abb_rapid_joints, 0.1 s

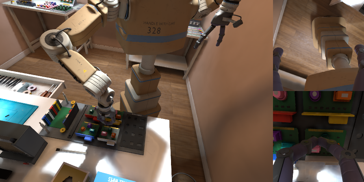R joints 61 56 -83 94 -72 -18 65, 338 -387 71, 0 0 -100, 50 86 0, 0, tips 0 -8 145, 0 4 146. L joints 144 20 -103 119 -69 46 -78, 281 144 438, 0 0 -100, 0 -100 0, 126, tips 0 75 146, 0 -74 147. Torso joints 567. Base. Camera 682 -431 689, -61 33 -72, 38 92 11
T_ROB_R: MoveAbsJ [60.6,55.7,-83.0,94.2,-72.5,-17.7,64.9], vmax, fine, tool0;
T_ROB_R: g_MoveTo 0.0;
T_ROB_R: Set_thumb [0.0,-7.7,145.0];
T_ROB_R: Set_index [0.0,4.1,146.0];
T_ROB_L: MoveAbsJ [143.5,19.6,-103.0,118.9,-68.6,46.0,-77.5], vmax, fine, tool0;
T_ROB_L: g_MoveTo 126.1;
T_ROB_L: Set_thumb [0.0,74.6,146.0];
T_ROB_L: Set_index [0.0,-74.0,146.6];
Set_torso [567.1];
Set_base [0.0,0.0,0.0];

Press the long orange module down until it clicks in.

T_ROB_R: MoveAbsJ [59.9,55.7,-85.1,104.7,-73.6,-21.3,75.2], vmax, fine, tool0;
T_ROB_R: Set_thumb [0.0,-7.2,144.4];
T_ROB_R: Set_index [0.0,2.6,145.0];
T_ROB_L: MoveAbsJ [143.5,19.5,-103.0,118.9,-68.6,45.9,-77.6], vmax, fine, tool0;
Set_base [0.1,0.0,0.0];
